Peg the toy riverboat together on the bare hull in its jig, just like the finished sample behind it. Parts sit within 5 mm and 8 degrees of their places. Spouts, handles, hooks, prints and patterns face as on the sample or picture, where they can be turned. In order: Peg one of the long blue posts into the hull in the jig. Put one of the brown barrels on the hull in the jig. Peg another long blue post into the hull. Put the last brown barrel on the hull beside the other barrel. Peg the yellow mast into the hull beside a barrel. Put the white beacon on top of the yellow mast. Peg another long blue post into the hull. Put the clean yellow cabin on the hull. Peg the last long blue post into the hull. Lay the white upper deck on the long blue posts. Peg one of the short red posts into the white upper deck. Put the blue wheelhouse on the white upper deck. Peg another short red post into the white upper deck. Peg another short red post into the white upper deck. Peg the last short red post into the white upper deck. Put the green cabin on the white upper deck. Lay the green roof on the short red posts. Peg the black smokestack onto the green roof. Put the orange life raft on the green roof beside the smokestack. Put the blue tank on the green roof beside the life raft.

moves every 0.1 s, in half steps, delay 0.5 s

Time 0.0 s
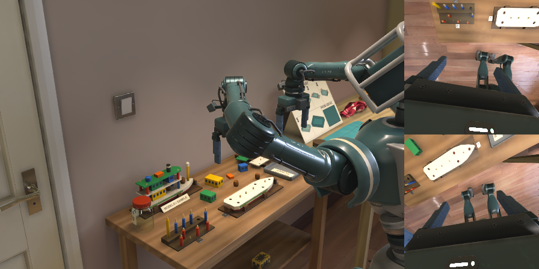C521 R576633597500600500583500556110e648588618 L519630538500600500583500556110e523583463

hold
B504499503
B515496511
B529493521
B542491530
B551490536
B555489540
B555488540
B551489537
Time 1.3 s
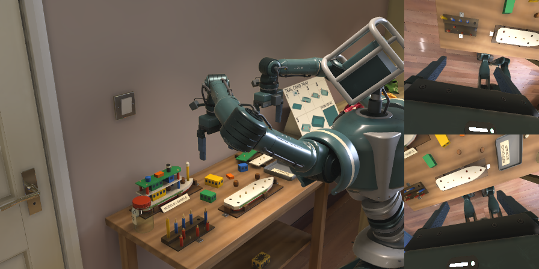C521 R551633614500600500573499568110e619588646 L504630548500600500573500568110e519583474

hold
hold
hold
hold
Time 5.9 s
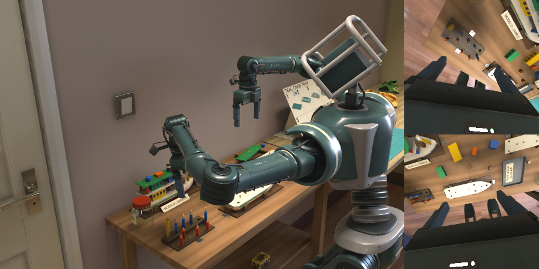C521 R539632622500600500568500573110e604587658 L482660549509599509523489597110e505618476

L494496501496498505500e497486508
L496496500496500505500
L496498500
L497498499
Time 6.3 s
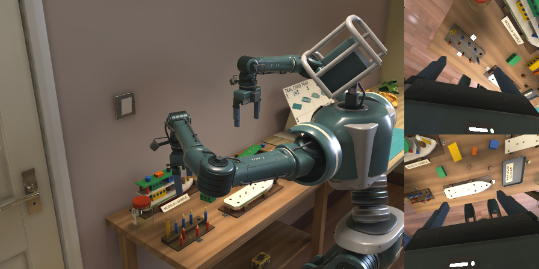C521 R539633622500600500568500573110e604587658 L480659550504600503524496597110e504615479

hold
hold
L500508500500498500460
L500516500500498500460
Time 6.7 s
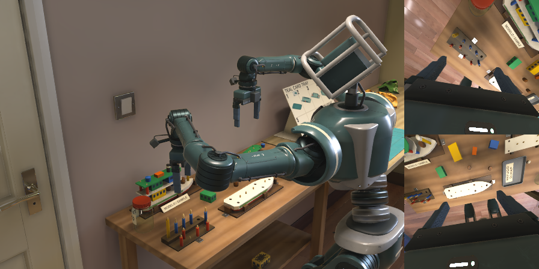C521 R539633622500600500568500573110e604587658 L479658551500600500523500597110e503612480

L500522500500500500460
L500526500
L500528500
L500528500500500500460
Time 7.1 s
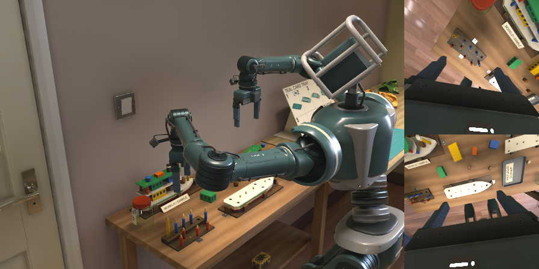C521 R539633621500600500568500573110e604587658 L479659550500600500523500597110e503613480

L501528502500500500460
L500528500500500500460
L500528500501500502460
L500528500498500501460
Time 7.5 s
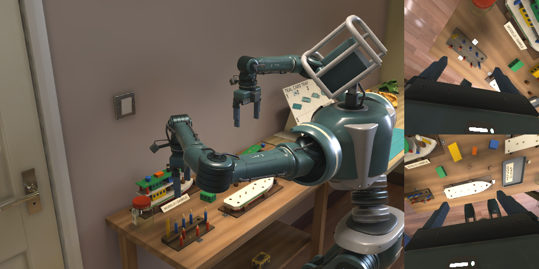C521 R539633622500600500568500573110e604587658 L479664550500600500523500597096e503614480

L498526501500500500466
L498526501
L500528500
L500528500
